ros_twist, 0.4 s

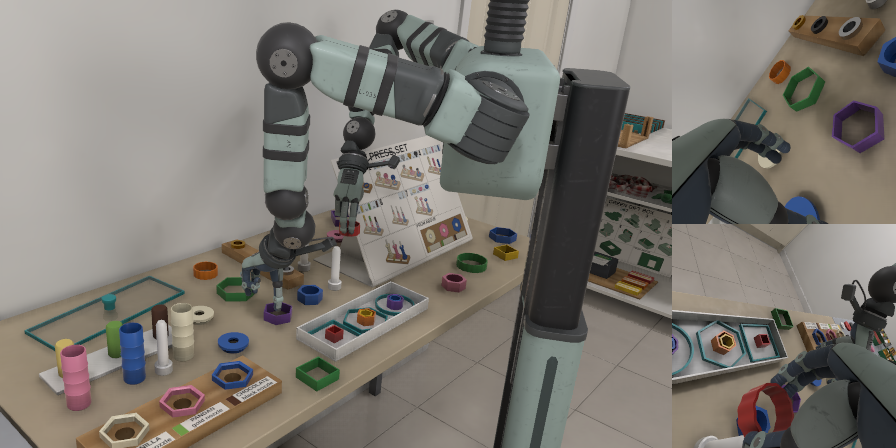R 310 -103 161, 1 1 -100, 1 100 1, 40, tips 13 10 104, 20 62 105, 5 62 105, -9 36 47. L 426 131 90, -1 0 -100, -82 57 1, 66, tips 13 0 105, 20 -79 105, 5 -79 105, -8 -34 55. Base. Camera 106 1165 681, 17 -91 -38, -98 -20 5

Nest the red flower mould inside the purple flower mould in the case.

right_twist: {linear: {x: -0.185, y: 0.076, z: -0.138}, angular: {x: 0.00, y: 0.00, z: 0.00}}
right_gripper: {position: 0.025}
right_thumb: {thumb_x: 0.000, thumb_y: 0.000, thumb_z: 0.000}
right_index: {index_x: 0.000, index_y: 0.000, index_z: 0.000}
right_middle: {middle_x: 0.000, middle_y: 0.000, middle_z: 0.000}
right_ring: {ring_x: 0.000, ring_y: 0.000, ring_z: 0.000}
left_twist: {linear: {x: 0.000, y: 0.000, z: 0.000}, angular: {x: 0.00, y: 0.00, z: 0.00}}
left_gripper: {position: 0.066}
left_thumb: {thumb_x: 0.000, thumb_y: 0.000, thumb_z: 0.000}
left_index: {index_x: 0.000, index_y: 0.000, index_z: 0.000}
left_middle: {middle_x: 0.000, middle_y: 0.000, middle_z: 0.000}
left_ring: {ring_x: 0.000, ring_y: 0.000, ring_z: 0.000}
cmd_vel: {linear: {x: 0.000, y: 0.000}, angular: {z: 0.000}}
